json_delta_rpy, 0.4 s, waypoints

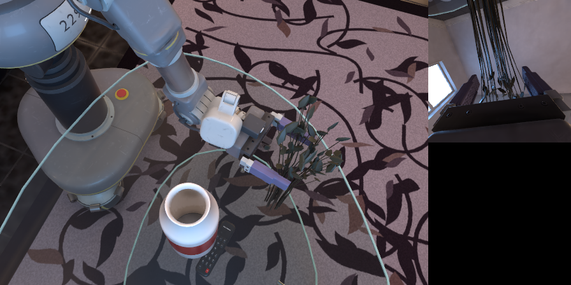R 671 -109 718, 99 -17 -3, 17 99 0, 94. Camera 626 -415 1327, -16 41 -90, 92 38 1

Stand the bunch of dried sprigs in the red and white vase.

{"arm": {"position": {"x": 1.0, "y": -0.3, "z": -0.2}, "rotation": {"roll": 0.2, "pitch": 0.1, "yaw": 0.0}, "grip": 0.57}}
